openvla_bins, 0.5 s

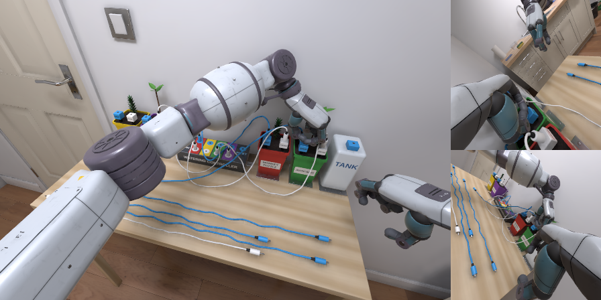R 335 149 467, 4 59 81, -37 -74 56, 35, tips 23 20 140, 23 97 141, 9 54 93. L 258 -25 673, 14 68 72, -85 -29 44, 0, tips 22 -51 132, 28 -63 135, 9 -56 78. Base. Camera 578, 2 -76 -65

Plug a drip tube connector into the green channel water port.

128 128 128 128 128 128 76 128 128 128 128 128 128 128 128 128 121 97 81 129 109 111 8 126 152 137 124 103 136 128 129 135 128 128 128
